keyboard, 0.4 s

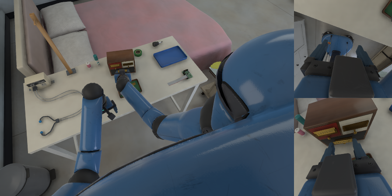R -158 768 630, -15 54 83, 99 3 16, 59. L -210 721 310, 0 100 0, 83 0 56, 94. Camera 836, 0 87 50, 100 0 0

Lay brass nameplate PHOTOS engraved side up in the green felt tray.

R> d2 r7 s31 k15 e5 j14 x3
